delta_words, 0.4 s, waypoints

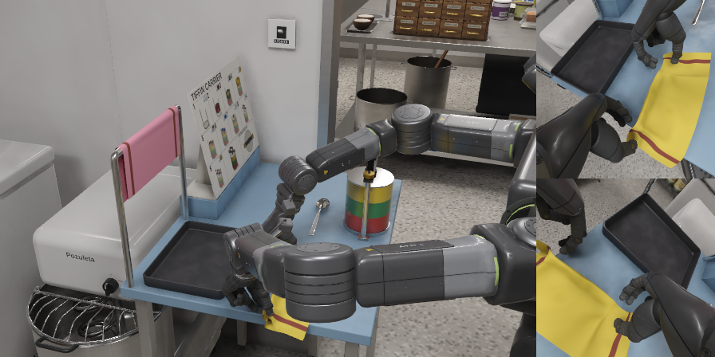R 37 794 1130, 36 93 -11, -92 37 13, 31, tips 15 24 124, 24 70 125, 6 70 125, -10 40 66, -21 39 59. L -12 794 965, 39 92 -7, 56 -30 -77, 30, tips 15 -24 124, 24 -69 126, 7 -69 126, -10 -41 66, -22 -39 59. Base. Camera 1642, 0 45 89, 100 0 0

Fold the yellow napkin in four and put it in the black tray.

R left 4 up 2 away 1 tipaway 0 open 10t500495500i500505500m500505500r500500500l500500500 L left 4 up 2 away 2 open 9t500505500i500494500m500495500r500500500l500500500 B500500500
